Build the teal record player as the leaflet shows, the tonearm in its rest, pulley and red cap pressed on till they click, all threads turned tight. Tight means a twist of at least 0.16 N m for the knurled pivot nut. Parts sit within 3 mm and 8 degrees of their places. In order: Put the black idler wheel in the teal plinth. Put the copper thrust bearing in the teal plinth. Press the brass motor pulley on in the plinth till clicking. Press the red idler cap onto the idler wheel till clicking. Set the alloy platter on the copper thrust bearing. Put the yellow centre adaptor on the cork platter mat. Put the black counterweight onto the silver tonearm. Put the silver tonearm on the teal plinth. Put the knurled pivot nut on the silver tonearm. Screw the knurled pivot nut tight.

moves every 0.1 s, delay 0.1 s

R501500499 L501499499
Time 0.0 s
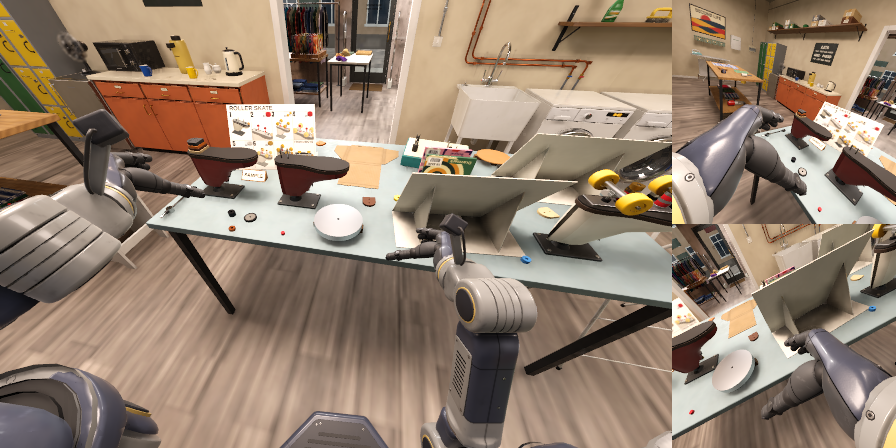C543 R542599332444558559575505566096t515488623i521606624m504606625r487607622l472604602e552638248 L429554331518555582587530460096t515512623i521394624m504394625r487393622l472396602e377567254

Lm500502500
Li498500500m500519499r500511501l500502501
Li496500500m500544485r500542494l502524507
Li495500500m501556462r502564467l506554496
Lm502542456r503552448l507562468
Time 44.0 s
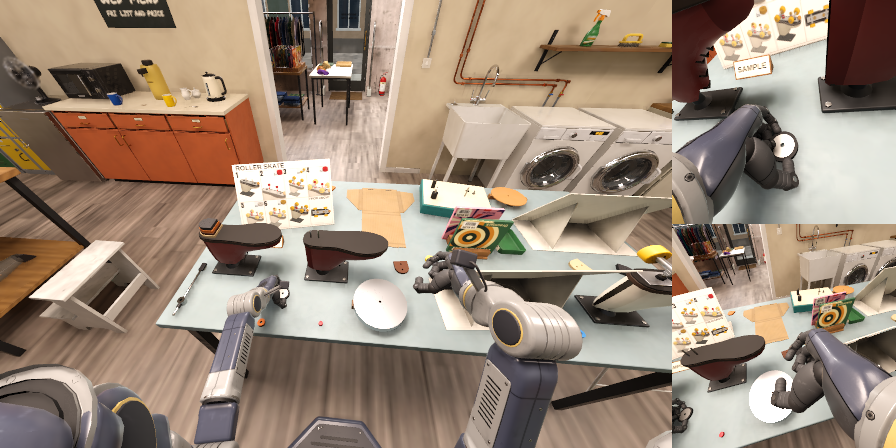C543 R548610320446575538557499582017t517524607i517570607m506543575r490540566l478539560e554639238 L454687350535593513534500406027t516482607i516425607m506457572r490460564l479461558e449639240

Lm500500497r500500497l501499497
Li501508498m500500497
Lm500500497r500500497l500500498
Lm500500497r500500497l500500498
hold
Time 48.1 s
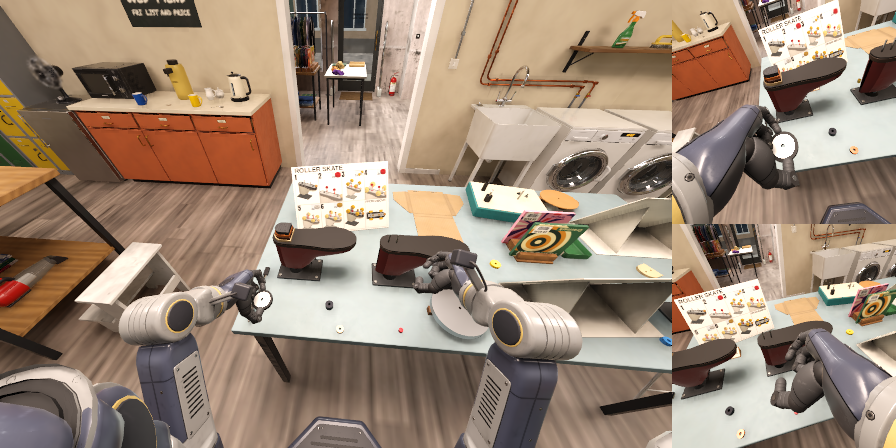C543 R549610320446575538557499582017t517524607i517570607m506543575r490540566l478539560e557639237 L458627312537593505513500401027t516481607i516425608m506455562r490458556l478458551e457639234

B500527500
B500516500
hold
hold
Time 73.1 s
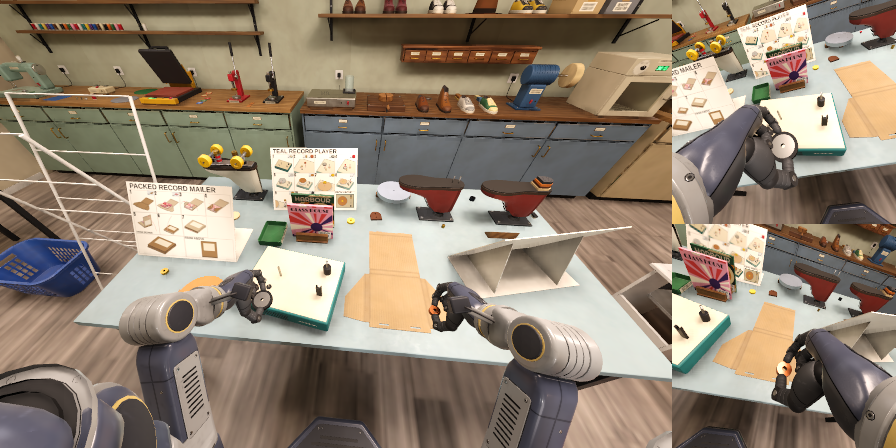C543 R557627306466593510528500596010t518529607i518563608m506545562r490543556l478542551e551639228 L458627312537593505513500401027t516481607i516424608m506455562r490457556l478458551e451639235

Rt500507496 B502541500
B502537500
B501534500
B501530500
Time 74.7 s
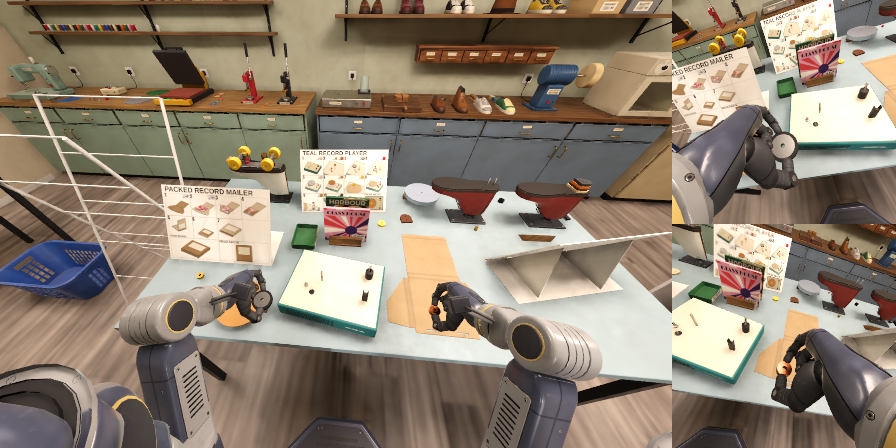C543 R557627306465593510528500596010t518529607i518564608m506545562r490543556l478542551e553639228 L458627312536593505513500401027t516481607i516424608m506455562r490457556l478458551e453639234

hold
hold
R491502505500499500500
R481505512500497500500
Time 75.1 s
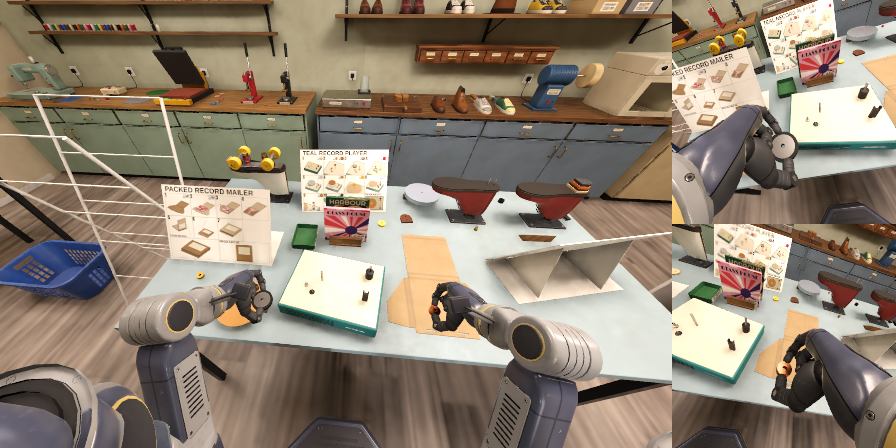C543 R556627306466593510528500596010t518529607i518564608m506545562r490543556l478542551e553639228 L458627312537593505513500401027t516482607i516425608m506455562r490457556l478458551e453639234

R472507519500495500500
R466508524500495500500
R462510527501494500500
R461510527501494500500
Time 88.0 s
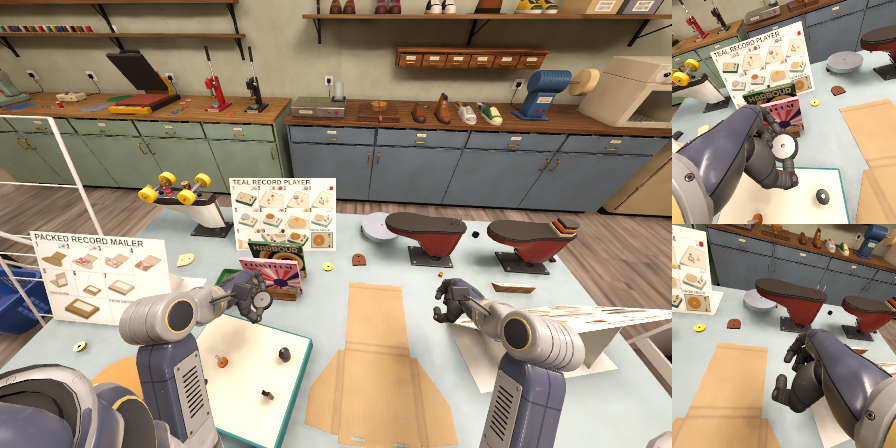C543 R563634316464591519545500589010t517529607i518565608m506543575r490540566l478539560e553639227 L458627312537593505513500401027t516482607i516425608m506455562r490457556l478458551e453639234

R519522534501518500500
R519522535501519500500
R519522535501519500500
R519522535501518500500
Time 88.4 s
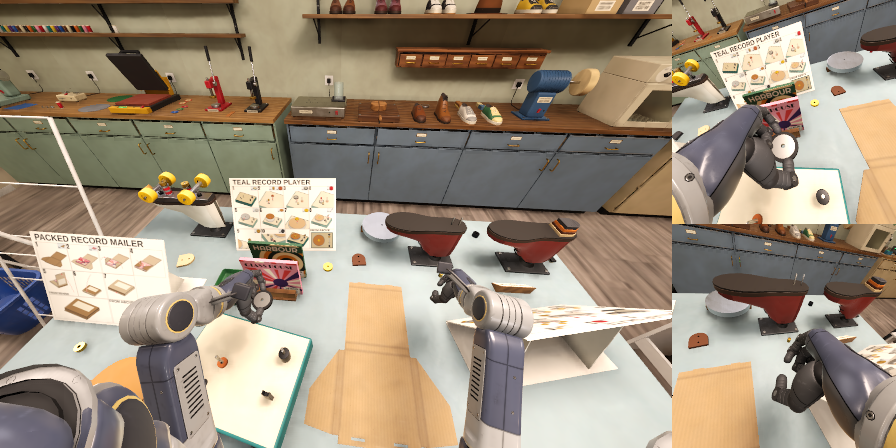C543 R572644332470591528567500574010t517529607i518565608m506543575r490540566l478539560e554639233 L458627312537593505513500401027t516482607i516425608m506455562r490457556l478458551e453639234

R518522536501518500500
R518522536500519500500
R519522535500519500500
R519521535501519500500
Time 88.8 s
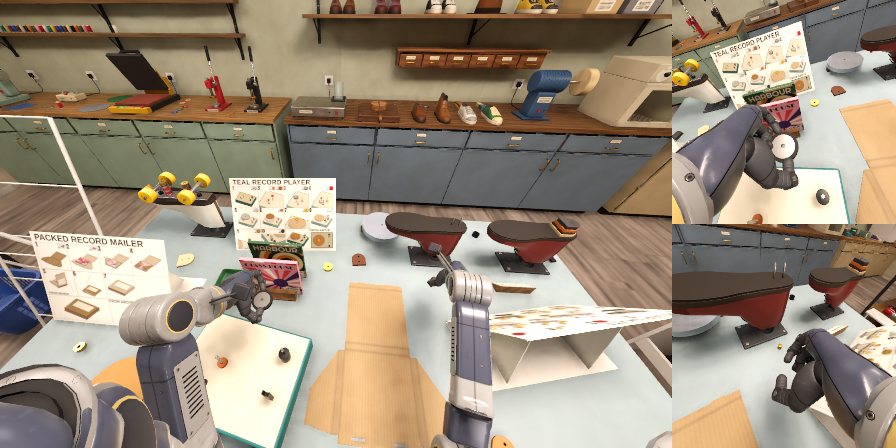C543 R579652346477591534583500556010t517529607i518565608m506543575r490540566l478539560e553639242 L458627312537593505514500401027t516482607i516425608m506455562r490457556l478458551e453639234

R519521536501519499500
R519523535501518499500
R519525532501517500500
R521529523501512500500
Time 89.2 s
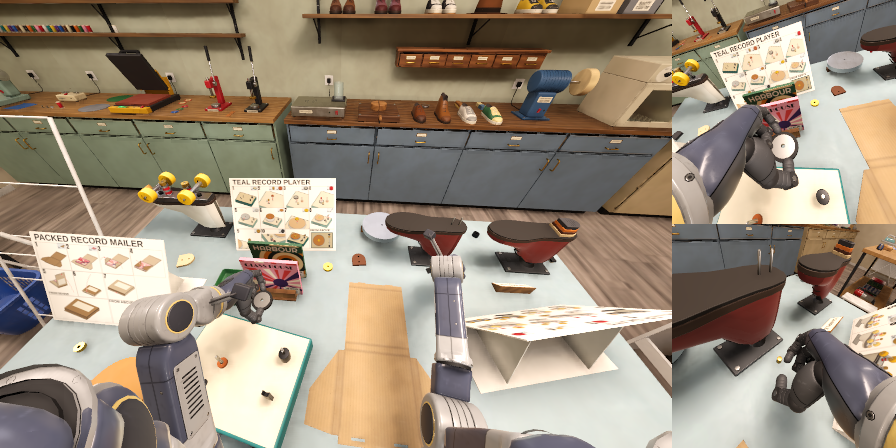C543 R587663362487591540595500532010t517529607i518565608m506543575r490540566l478539560e552635256 L458627312537593505514500401027t516482607i516425608m506455562r490457556l478458551e453639234

R521531514501506500500
R518527506
R513519502500501500500
R507510500
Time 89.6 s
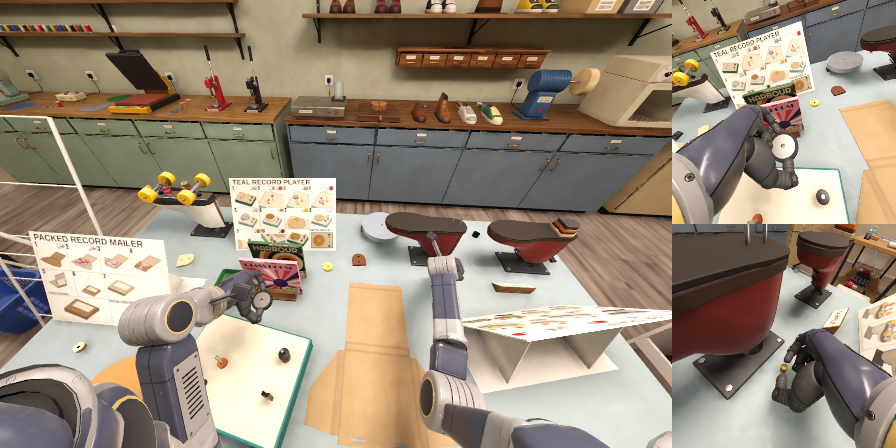C543 R596676369490591541597500524010t517529607i518565608m506543575r490540566l478539560e554632265 L458627311537593505513500401027t516482607i516425608m506455562r490457556l478458551e453639234

hold
hold
hold
R505507500
R510514501
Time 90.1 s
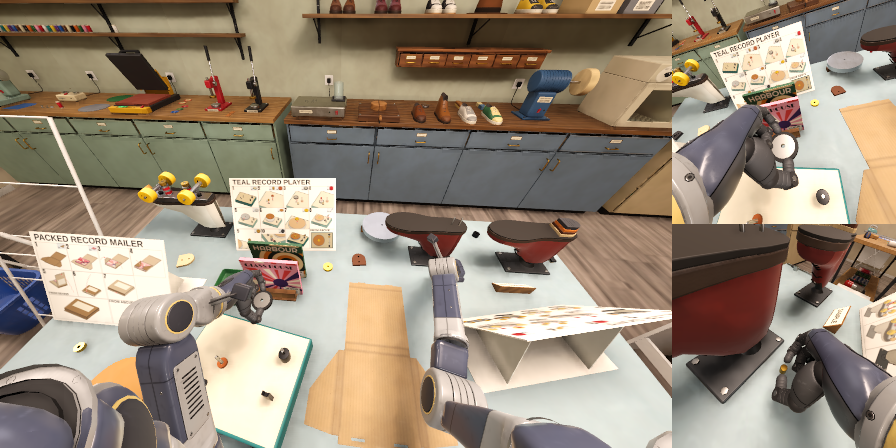C543 R597677369490591541597500524010t517529607i518565608m506543575r490540566l478539560e554632265 L458627312537593505513500401027t516482607i516425608m506455562r490457556l478458551e453639234

R510515501
R507514500501500499500
R503512499
R501510499
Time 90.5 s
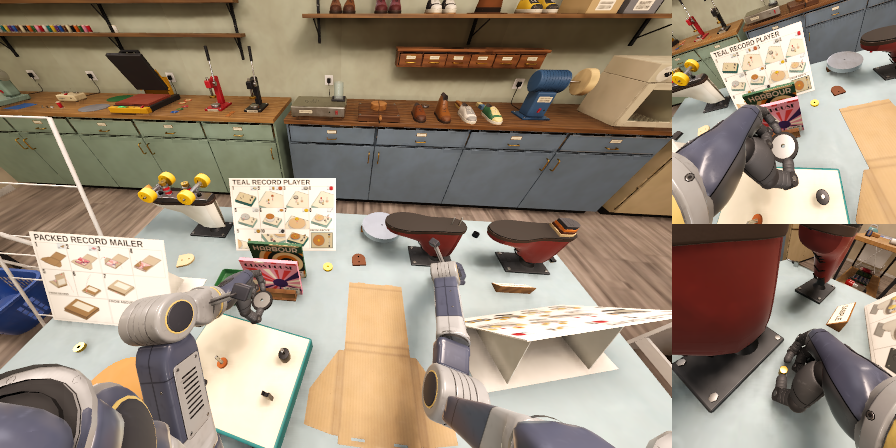C543 R600684370491591541597499524010t517529607i518565608m506543575r490540566l478539560e556631266 L458627312537593505513500401027t516482607i516425608m506455562r490457556l478458551e453639234

R500505499
R500501499
hold
hold
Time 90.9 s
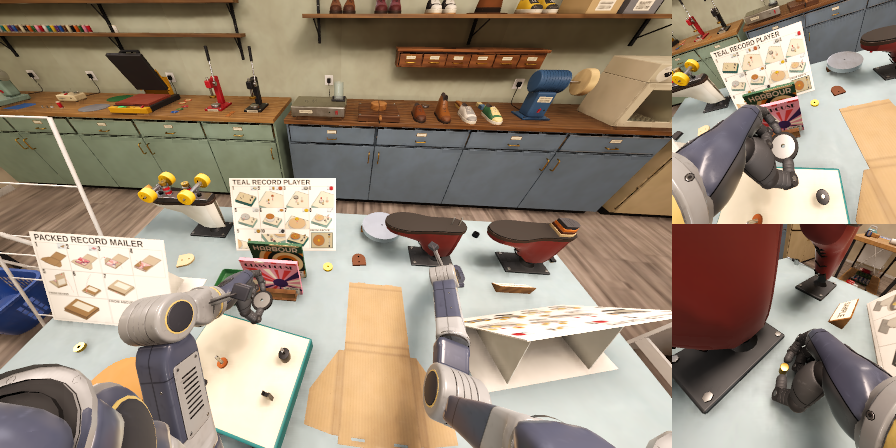C543 R600686370491591541597499524010t517529607i518565608m506543575r490540566l478539560e556631267 L458627312537593505513500401027t516482607i516425608m506455562r490457556l478458551e453639234

hold
R499499499
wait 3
Rt500505500i500495500
hold
Ri500495500
Ri501494500
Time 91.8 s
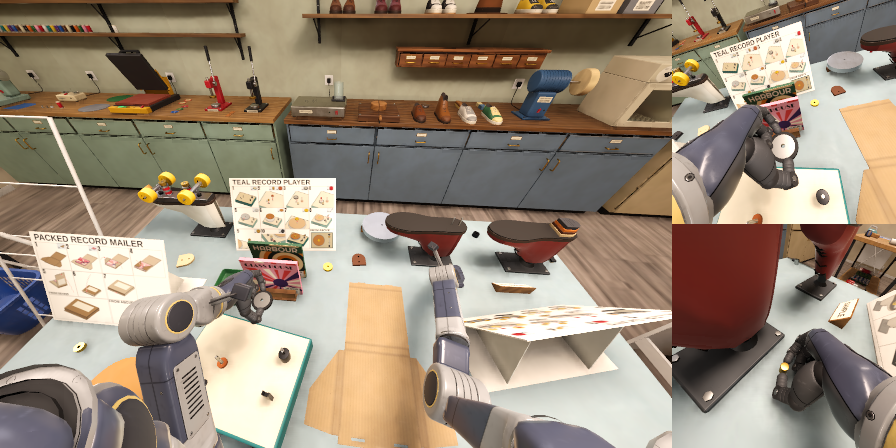C543 R600686370491591541597499524005t517532607i518562608m506543574r490540566l478539560e556631266 L458627312537593505513500401027t516482607i516425608m506455562r490457556l478458551e453639234

Rt500501500
Rt500498499i500498499
Rt501502497i501497497m500500498r500500498l501500498
Rt501506496i501495496m500500497r500500497
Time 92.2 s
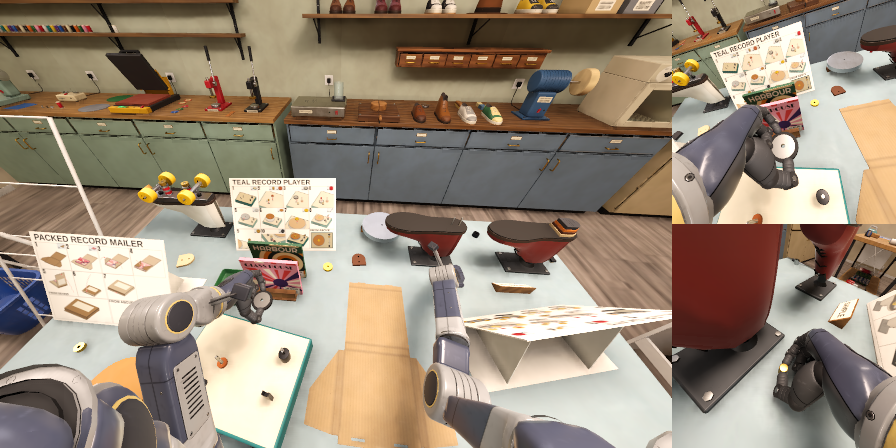C543 R600686370491591541597499524003t517533607i518558609m506543574r490540566l478539560e556631267 L458627312537593505513500401027t516482607i516425608m506455562r490457556l478458551e453639234

Rm500500497l501500497
Rt500507498i501493497m500500497r500500497l501500497
Ri501492497m500500497r500500497
Rm500500497r500500497l500500498
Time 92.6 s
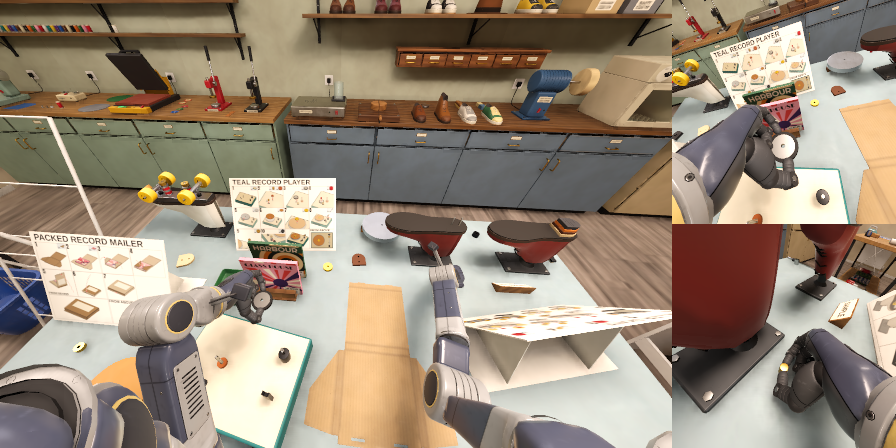C543 R600686370491591541597499524002t518534606i518558608m506543571r490540563l479539556e556631266 L458627312537593505513500401027t516482607i516425608m506455562r490457556l478458551e453639234

Rt501508497m500500497r500500497l500500498
R499496499
R499491499m500500497r500500497l500501498
R495485498
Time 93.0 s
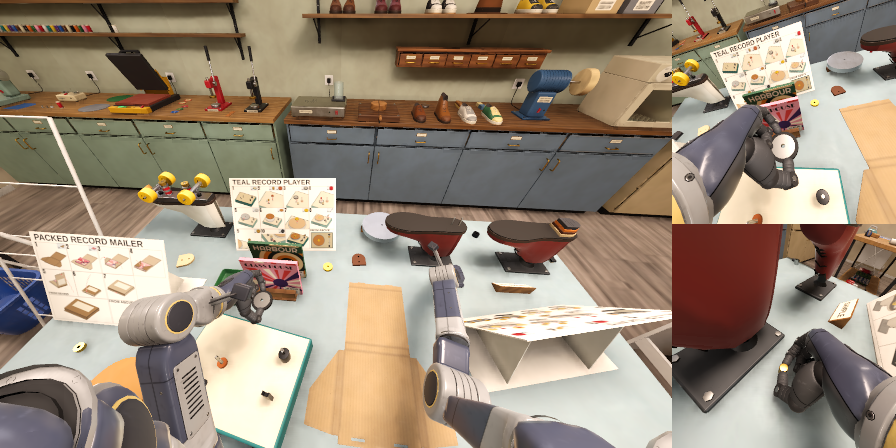C543 R600685370491591541597499524002t517534606i518558608m506543567r491540560l479539554e556631266 L458627312537593505513500401027t516482607i516425608m506455562r490457556l478458551e453639234

R490478496i502492495m500500497r499501498l500501498
R483470495
R478463494
R477462489500498500500m500501499r500501499l500501499
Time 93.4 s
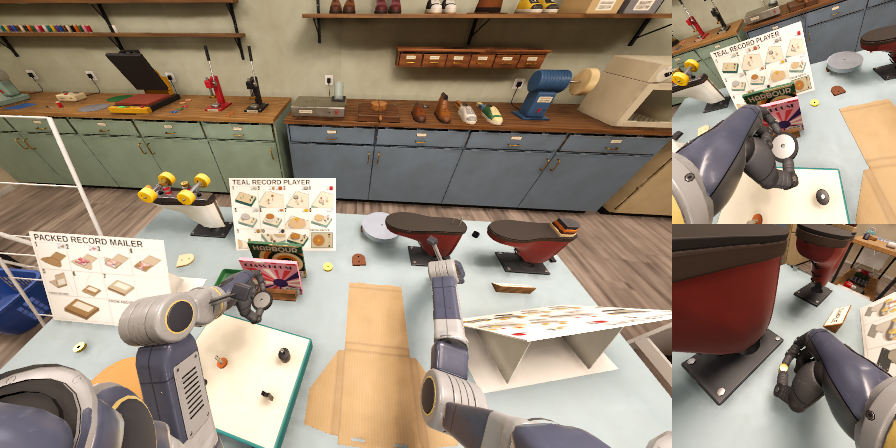C543 R595674368491590542597499524002t517534606i519558608m506543564r490541557l479541552e553633263 L458627312537593505513500401027t516482607i516425608m506455562r490457556l478458551e453639234

R478466481500493500500
R479470474500488501500
R480475469499485501500m500501499r500501499
R481478465499483500500
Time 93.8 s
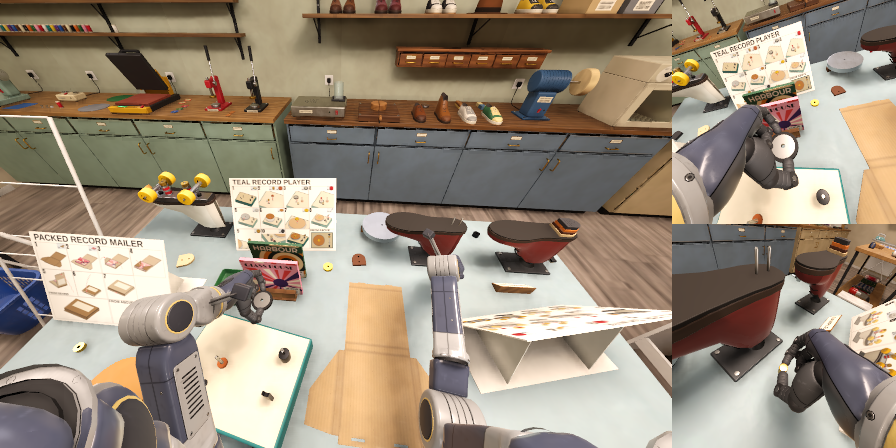C543 R586661361487590541594499533002t517534606i519558608m506544563r490542557l478541551e552636256 L458627312537593505513500401027t516482607i516425608m506455562r490457556l478458551e453639234

R482478464500482500500
R482478464500482500500
R481478465500482500500
R481478465500482501500
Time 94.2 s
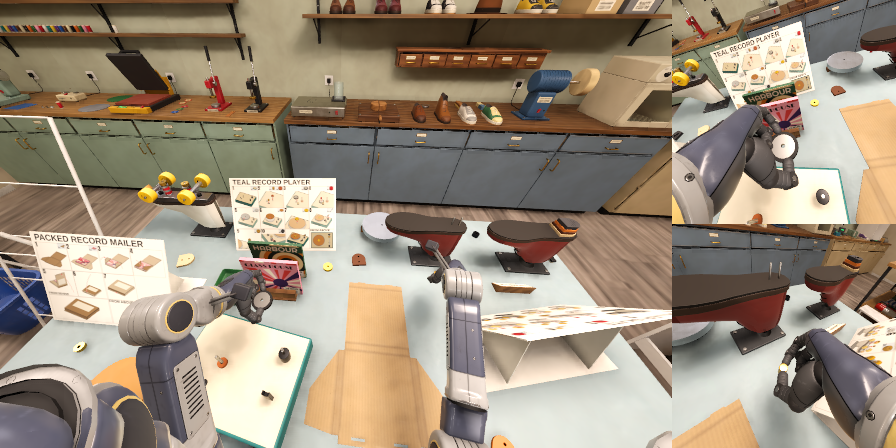C543 R578652346477591536583499556002t517534606i519558608m506545563r490542556l478542551e553639242 L458627312537593505513500401027t516482607i516425608m506455562r490457556l478458551e453639234

R482478465500482501500
R482478465499482500500
R482478464499482500500 Lt500491496i501508498
R481478464500482501500
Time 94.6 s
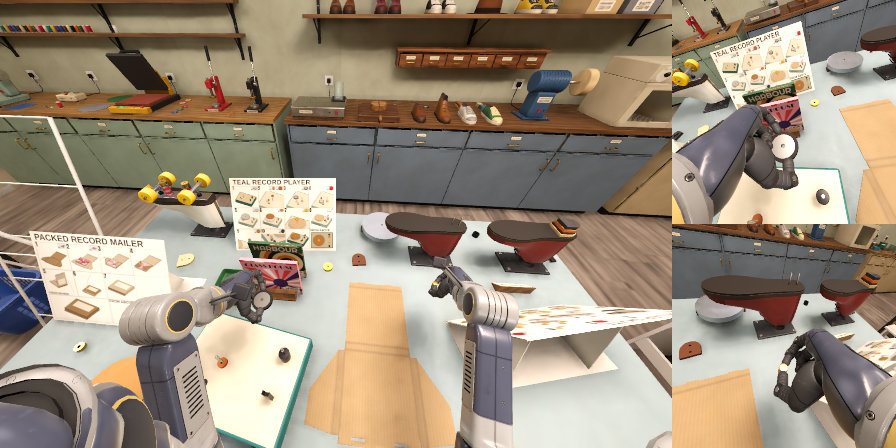C543 R568641329468591527563499578002t517534606i519558608m506545562r490542556l478542551e554639230 L458627312537593505513500401027t516482607i516425608m506455562r490457556l478458551e453639234

R481478465500482501500
R482479466500483500500
R482480467500484500500
R485483472499486500500
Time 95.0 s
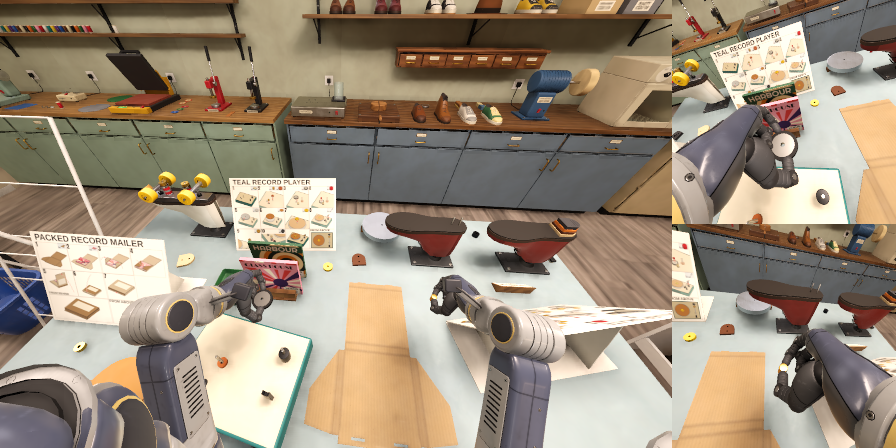C543 R560632314462591519541498591002t517534606i519558608m506545562r490542556l478542551e553638224 L458627312537593505513500401026t517480606i516423608m506455562r490457556l478458551e453639234

R489488479499489500500
R494492488500493501500
R498496495
R500499498
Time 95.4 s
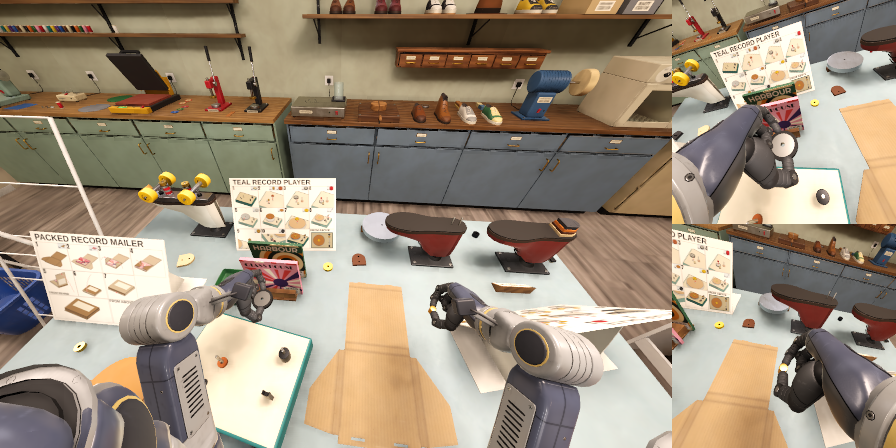C543 R556627306460591513529499596002t517534606i519558608m506545562r490542556l478542551e553638225 L458627312537593505513500401026t517480606i516423608m506455562r490457556l478458551e453639235

hold
hold
Lt499494498
Rt502507496r500501500
B498504500
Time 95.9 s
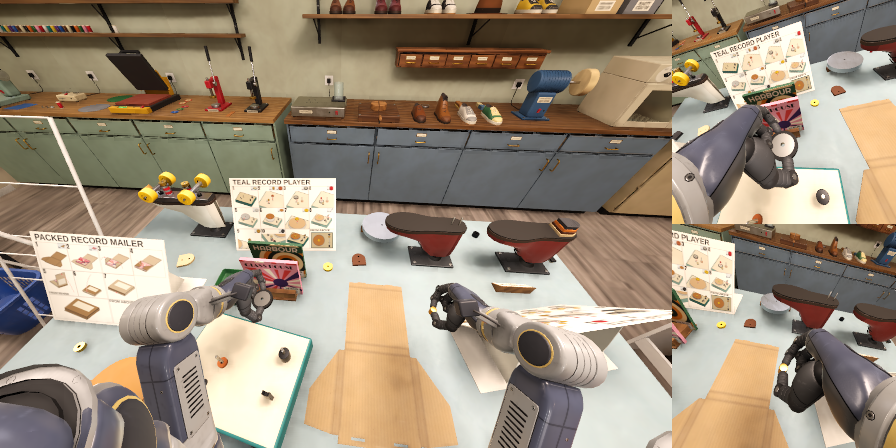C543 R556627306459590513528499596002t517534606i519558608m506545562r490542556l478542551e553638225 L458627312537593505513500401026t516480607i516423608m506455562r490457556l478458551e453639234

B493510500
B488517500
R496498497500500499500 B484524500
B480531500
